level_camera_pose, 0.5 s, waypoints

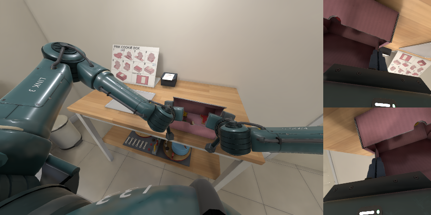R 243 331 320, 32 50 81, -91 -9 41, 2. L 55 334 387, 28 51 81, -96 9 27, 2. Base. Head 19 40. Camera 444, 0 64 77, 100 0 0
R561583330532550581409491541002 L514584347528551581404509527002 B500500500 E500500

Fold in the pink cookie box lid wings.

R561583330532551580410491542000 L513583347528552581404510527000
